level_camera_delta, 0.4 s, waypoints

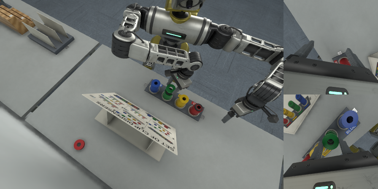R 188 625 322, -19 98 -8, -40 0 91, 50. L 482 611 160, 7 98 -19, -95 0 -32, 105. Base. Camera 744, 4 91 41, 100 -4 0

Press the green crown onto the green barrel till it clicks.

R499508499500500500490 L500500500 B500500500
